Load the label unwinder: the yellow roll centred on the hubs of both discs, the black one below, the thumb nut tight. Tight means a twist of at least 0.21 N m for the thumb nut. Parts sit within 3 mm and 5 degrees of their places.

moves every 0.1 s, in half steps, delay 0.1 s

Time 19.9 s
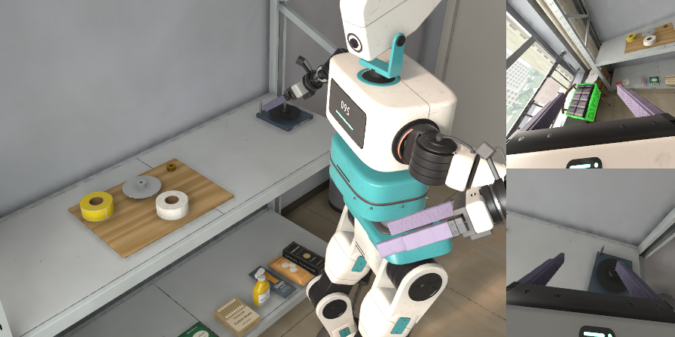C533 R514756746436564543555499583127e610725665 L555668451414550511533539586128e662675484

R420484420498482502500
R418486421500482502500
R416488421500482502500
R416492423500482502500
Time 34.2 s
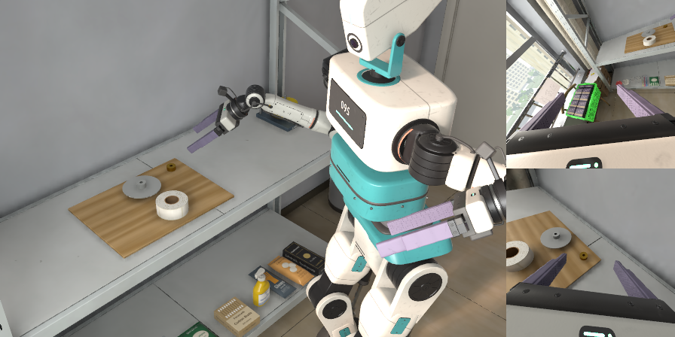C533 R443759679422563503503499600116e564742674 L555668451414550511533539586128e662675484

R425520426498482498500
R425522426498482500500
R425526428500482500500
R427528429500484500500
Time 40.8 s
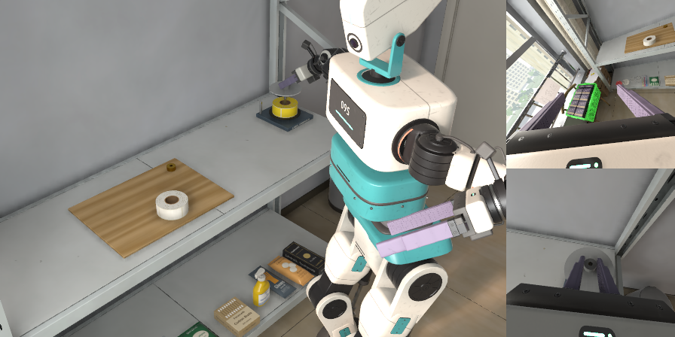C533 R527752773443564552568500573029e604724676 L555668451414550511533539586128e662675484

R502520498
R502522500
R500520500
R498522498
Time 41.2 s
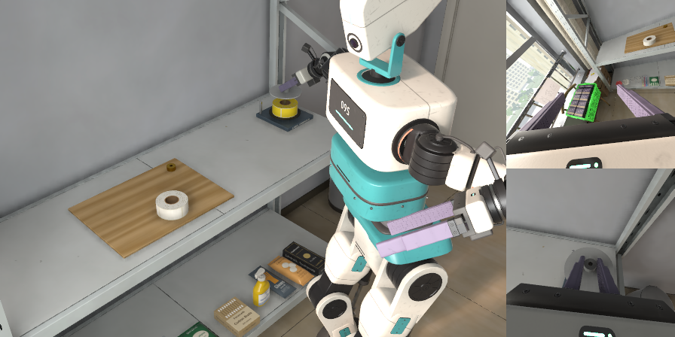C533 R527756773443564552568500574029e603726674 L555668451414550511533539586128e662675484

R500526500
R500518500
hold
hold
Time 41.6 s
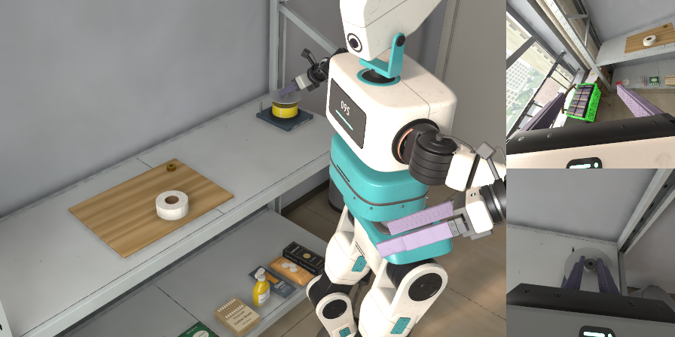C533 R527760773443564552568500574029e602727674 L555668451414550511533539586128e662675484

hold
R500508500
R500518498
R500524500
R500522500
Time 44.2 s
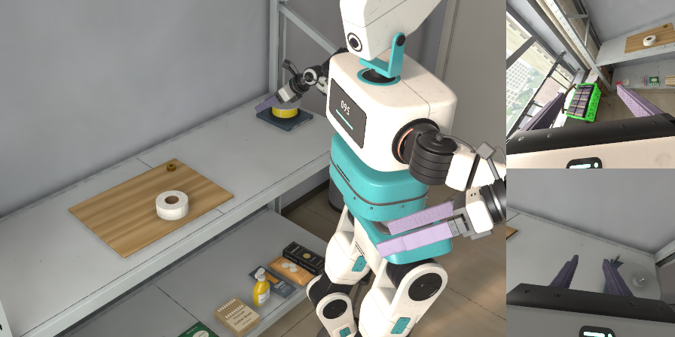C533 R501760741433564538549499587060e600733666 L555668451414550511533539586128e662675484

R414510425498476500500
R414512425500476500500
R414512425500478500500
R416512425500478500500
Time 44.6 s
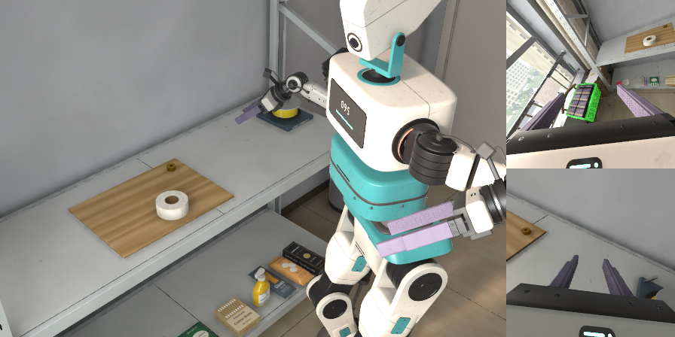C533 R482762724428565526533500594060e593736668 L555668451414550511533539586128e662675484

R416514425500476498500
R416516425498476498500
R415518427498478500500
R417518427500478500500
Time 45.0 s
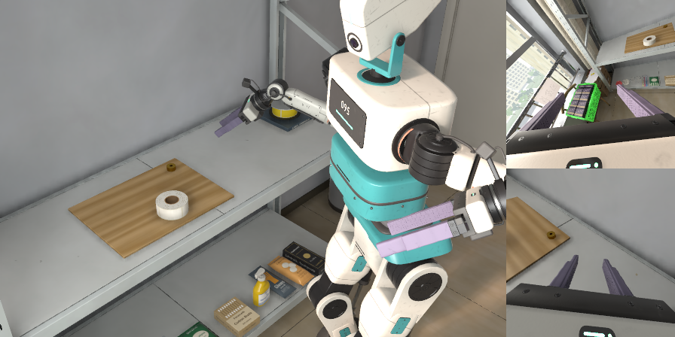C533 R463766707425565512516500599060e581739671 L555668451414550511533539586128e662675484

R417518427500478500500
R416520425500478500500
R419522427500478500500
R423522428498478500500
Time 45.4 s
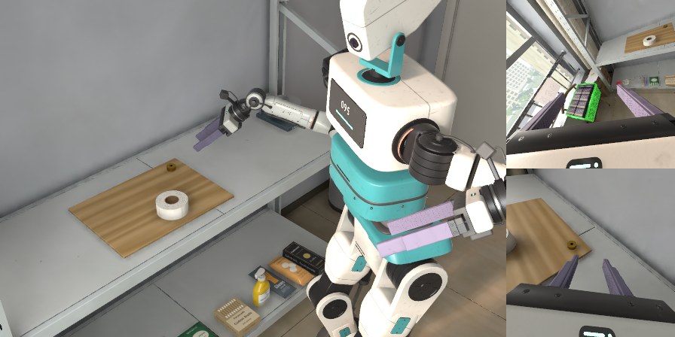C533 R445770691424566500500499600060e567741673 L555668451414550511533539586128e662675484

R435520438498482500500
R452516453500486500500
R471510470500490500500
R487504486
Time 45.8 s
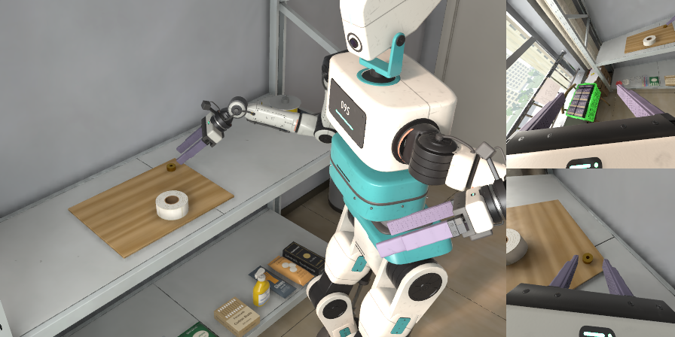C533 R434774680425566491488500599060e557741674 L555668451414550511533539586128e662675484

R495502495
hold
R500500500
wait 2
R488512500e487504492
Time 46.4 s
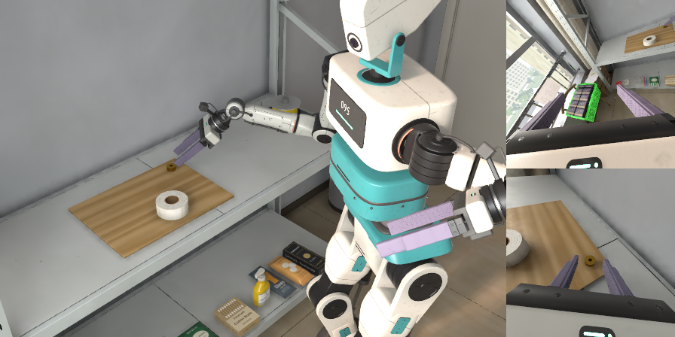C533 R433774679425566491488500599060e557741674 L555668451414550511533539586128e662675484

R477524498e476506488
R475528496
R479524497
R483520497
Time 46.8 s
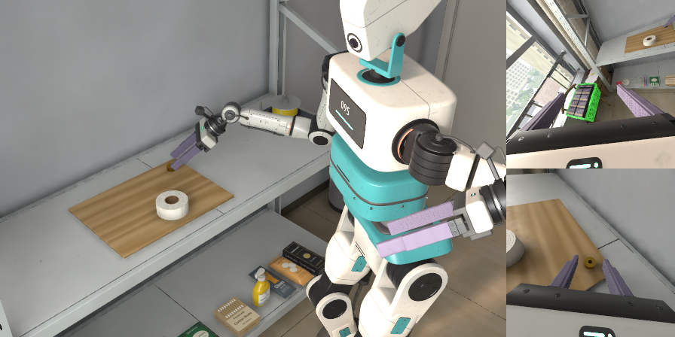C533 R429779679425566491488500599060e552742672 L555668451414550511533539586128e662675484

R486516498
R492510499
hold
hold
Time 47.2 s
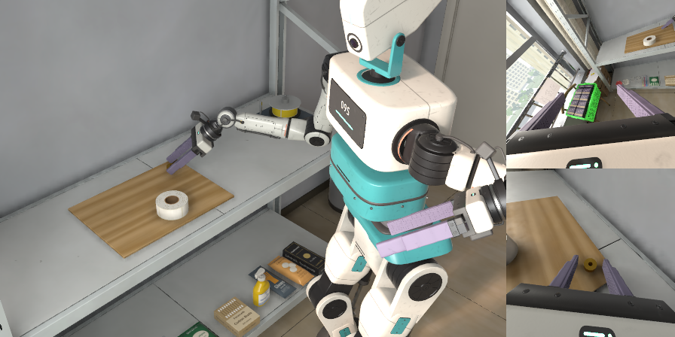C533 R426782678425566491488500599060e550742671 L555668451414550511533539586128e662675484

R500500500500500500460
R500500500500500498460
R500500500500500498460
R500500500500500500500
hold
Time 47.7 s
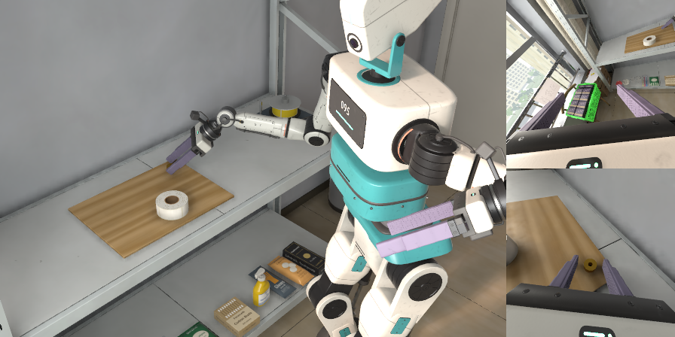C533 R426782678425566491488500599041e550742671 L555668451414550511533539586128e662675484

R502500500500500500460
hold
R500500500
R500496500
R502476502
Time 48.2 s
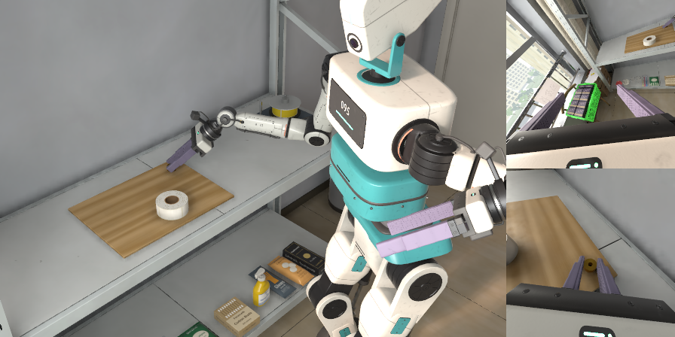C533 R426782678426566491488500599031e550742671 L555668451414550511533539586128e662675484

R508454509
R527440528500506500500
R548438547500514500500
R565446560500518500500
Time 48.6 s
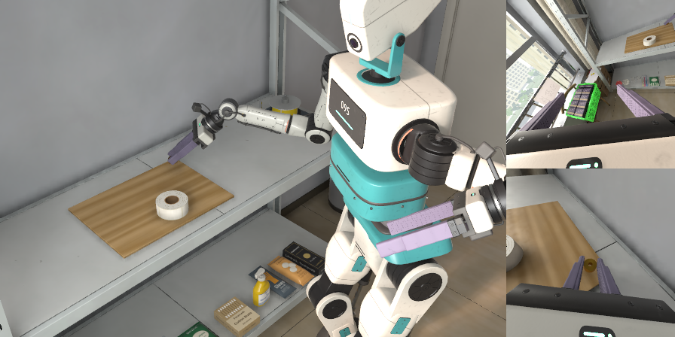C533 R431772683425566494491500600031e555741675 L555668451414550511533539586128e662675484

R572458569500520500500e557498503
R575468574500520500500e559498498
R578474576500520500500
R580478576500520500500
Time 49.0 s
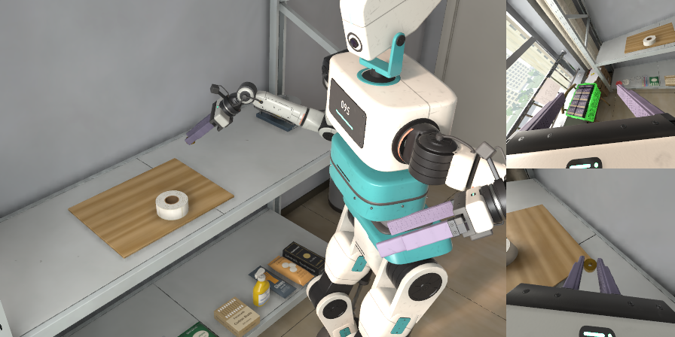C533 R447763698425566505506500600031e568740676 L555668451414550511533539586128e662675484

R580482576500520500500
R580486576500520500500
R580486576500520500500
R580488578502520500500
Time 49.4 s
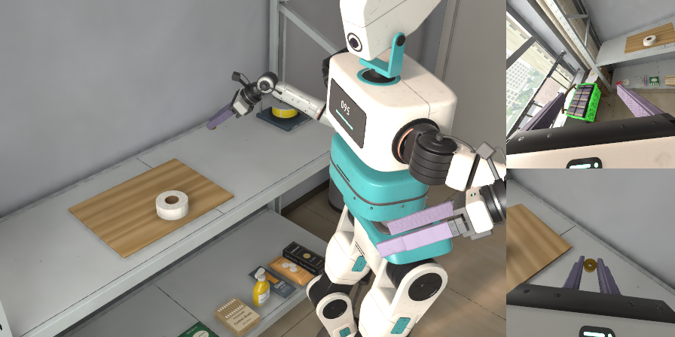C533 R464759715426566516521501598031e580738675 L555668451414550511533539586128e662675484

R582490577502522500500
R582492575500522500500
R582494575500520500500
R582496577500520500500
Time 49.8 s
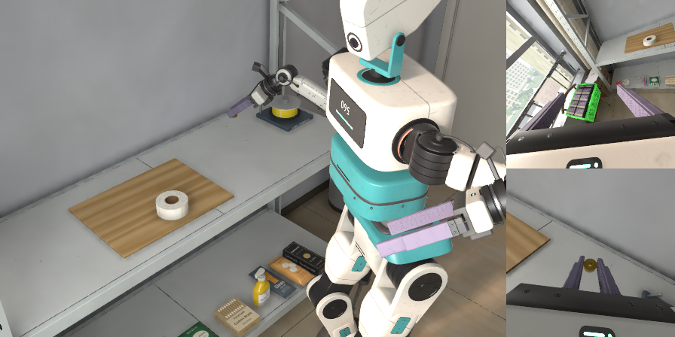C533 R482756732430566527536500593031e590735673 L555668451414550511533539586128e662675484

R582496577500520500500e525494490
R582496575502520500500e521494492
R582498575502522500500
R584500575500522500500
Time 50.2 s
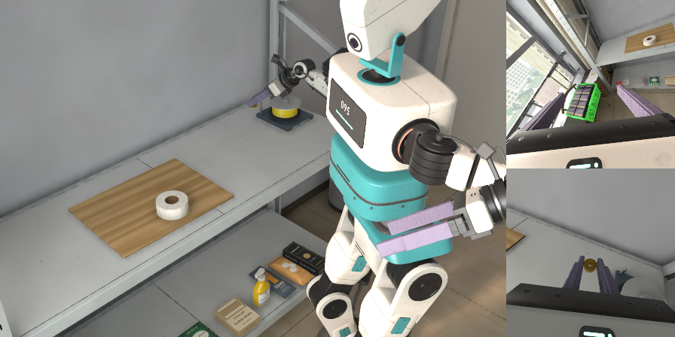C533 R501756749435566538550500587031e595733672 L555668451414550511533539586128e662675484

R584500575500520500500
R582502575500520500500
R577502570502520500500
R562502556502516500500
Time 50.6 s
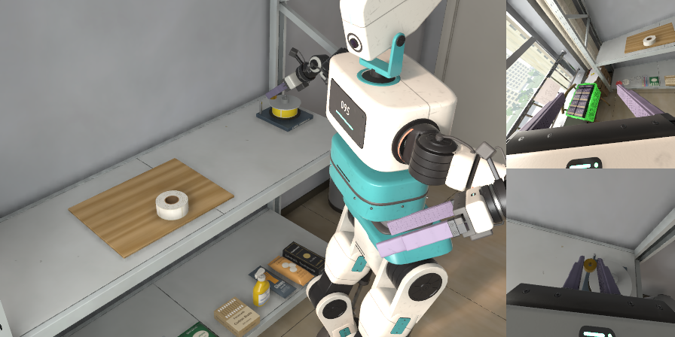C533 R519756766441566547563501578031e599730674 L555668451414550511533539586128e662675484

R545502539500512500500
R524500520
R507500507
hold
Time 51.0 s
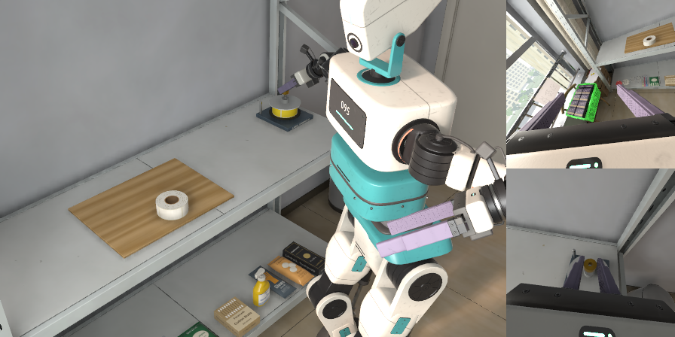C533 R527756773444565551568501573031e600728675 L555668451414550511533539586128e662675484

hold
R500506498
R500514498
R500516500
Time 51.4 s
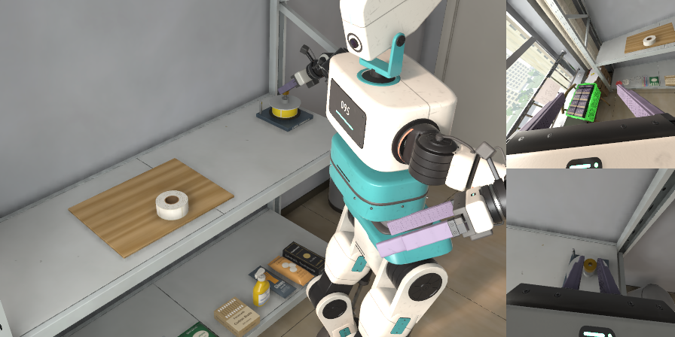C533 R527758773444565551568501573031e599729674 L555668451414550511533539586128e662675484

R500514500
R500512500
R500512500
hold
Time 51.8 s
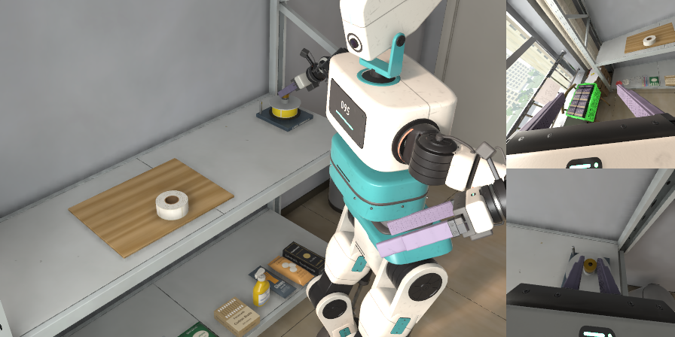C533 R527761773444565551568500573031e599730673 L555668451414550511533539586128e662675484

hold
R500502498500500500519
hold
hold
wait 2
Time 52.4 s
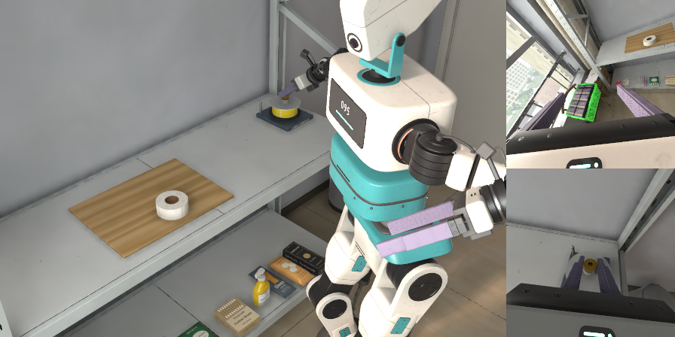C533 R527761773444565551568500573050e599730673 L555668451414550511533539586128e662675484

hold
R500500500500500498500
R500500500494498491500
R500500500487496484500e494480536
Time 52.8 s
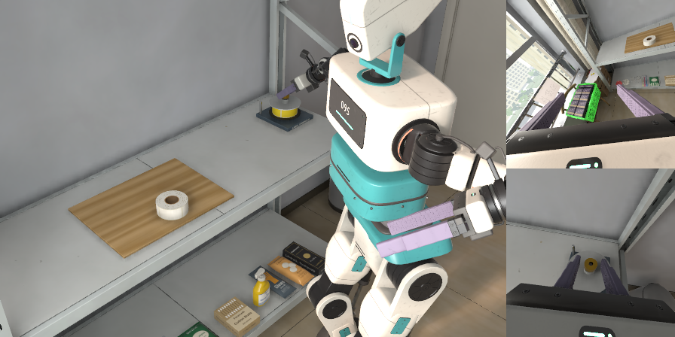C533 R527761773446568550568500574050e599729675 L555668451414550511533539586128e662675484

R502502500482496479500
R502504500479494473500
R502504498477494471500
R502502498477494471500
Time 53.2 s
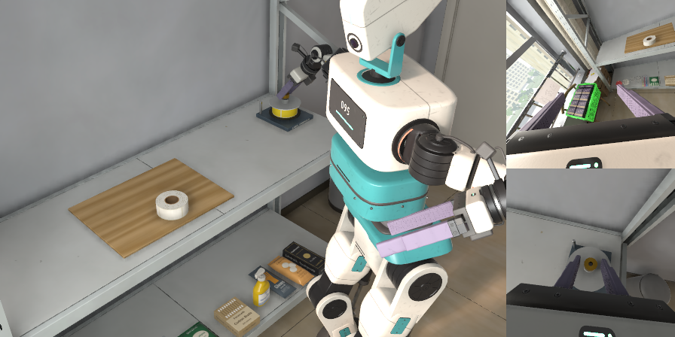C533 R527762773459583536564499577050e596720687 L555668451414550511533539586128e662675484

R502502498477492471500
R502502498477492471500
R502504498477494471500e448458553
R504504497477494469500e432472544
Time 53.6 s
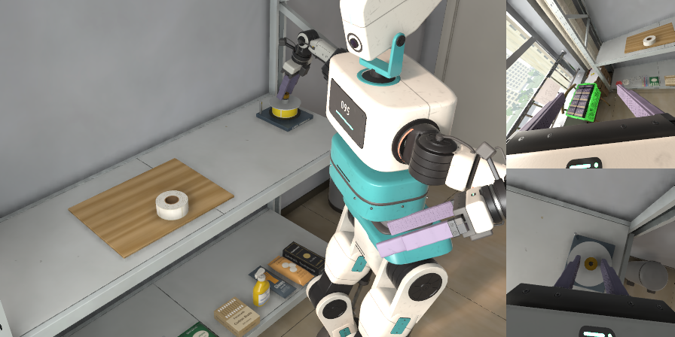C533 R528763772477596519560499580050e587710700 L555668451414550511533539586128e662675484

R502504498479494471500
R502502498479494473500
R504500497484494478500
R502500498489496484500
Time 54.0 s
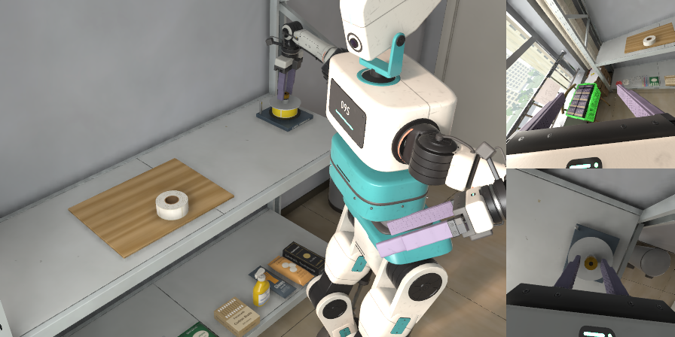C533 R528763772496600503555500583050e573702708 L555668451414550511533539586128e662675484

R502500500494498491500
hold
hold
hold
R500502500500500500476
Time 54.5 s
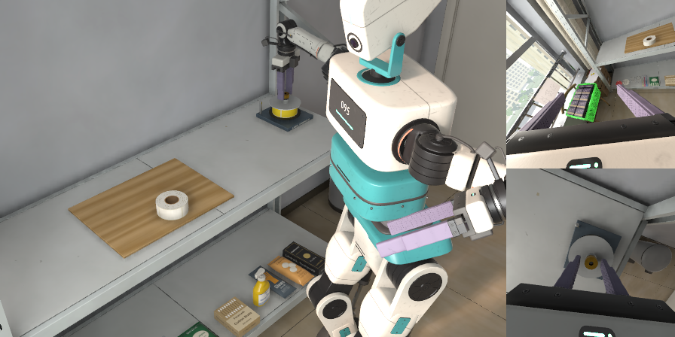C533 R528763772500600500555500584050e570700709 L555668451414550511533539586128e662675484

hold
R500500500
hold
hold
hold
